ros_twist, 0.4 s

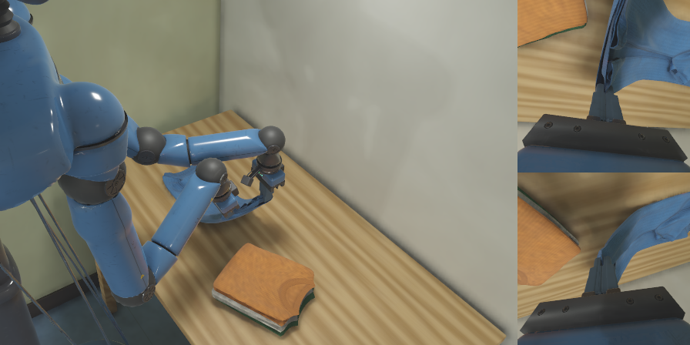R 490 -46 968, 36 18 -92, 0 98 19, 3. L 626 -48 964, 9 10 -99, 0 100 10, 4. Base. Camera -149 -930 2016, 50 59 -64, 80 -60 6

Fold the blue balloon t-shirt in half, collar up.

right_twist: {linear: {x: 0.001, y: -0.075, z: 0.056}, angular: {x: -0.04, y: 0.00, z: 0.00}}
right_gripper: {position: 0.000}
left_twist: {linear: {x: 0.000, y: -0.074, z: 0.056}, angular: {x: -0.04, y: -0.01, z: 0.00}}
left_gripper: {position: 0.000}
cmd_vel: {linear: {x: 0.000, y: 0.000}, angular: {z: 0.000}}
